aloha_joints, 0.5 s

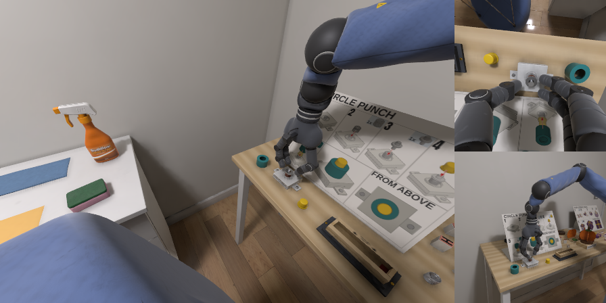R joints 123 -1 -101 108 -68 28 120, 541 234 891, 0 -1 -100, 14 99 -1, 32, tips 0 -28 176, 15 26 178, -15 26 178. Torso joints 458. Base. Camera 110 65 1285, 50 59 -63, 76 -65 0
[2.151, -0.022, -1.763, 1.892, -1.188, 0.486, 2.094, 0.21, 0.000, -0.028, 0.176, 0.015, 0.026, 0.178, -0.015, 0.026, 0.178, 0.458, 0.000, 0.000, 0.000]

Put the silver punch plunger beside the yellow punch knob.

[2.124, -0.026, -1.775, 1.906, -1.177, 0.443, 2.107, 0.21, 0.000, -0.027, 0.176, 0.015, 0.026, 0.178, -0.015, 0.027, 0.178, 0.459, 0.000, 0.000, 0.000]
